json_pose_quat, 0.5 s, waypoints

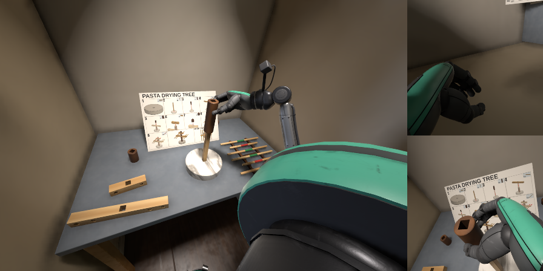R 410 -430 314, 45 72 -52, 85 -53 -2, 34, tips 14 21 124, 24 70 125, 6 70 125, -10 43 56, -22 42 51. L 521 17 673, 49 59 -64, -68 72 15, 20, tips 15 -30 125, 21 -64 125, 4 -64 125, -12 -65 122, -28 -67 109. Base. Head -45 31. Camera 127 -64 532, 52 -61 -60, -70 -70 10
{"right": {"position": [0.410, -0.430, 0.314], "rotation": [0.241, -0.766, -0.419, -0.424], "gripper": 0.034, "thumb": [0.014, 0.021, 0.124], "index": [0.024, 0.070, 0.125], "middle": [0.006, 0.070, 0.125], "ring": [-0.010, 0.043, 0.056], "little": [-0.022, 0.042, 0.051]}, "left": {"position": [0.521, 0.017, 0.673], "rotation": [0.362, -0.305, 0.853, 0.218], "gripper": 0.020, "thumb": [0.015, -0.030, 0.125], "index": [0.021, -0.064, 0.125], "middle": [0.004, -0.064, 0.125], "ring": [-0.012, -0.065, 0.122], "little": [-0.028, -0.067, 0.109]}, "base": [0.000, 0.000, 0.000], "head": [-0.792, 0.545]}

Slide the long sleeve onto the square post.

{"right": {"position": [0.410, -0.429, 0.205], "rotation": [0.238, -0.767, -0.418, -0.424], "gripper": 0.020, "thumb": [0.016, 0.039, 0.120], "index": [0.023, 0.062, 0.123], "middle": [0.006, 0.060, 0.122]}, "left": {"thumb": [0.015, -0.029, 0.125], "index": [0.021, -0.065, 0.126], "little": [-0.027, -0.068, 0.109]}}
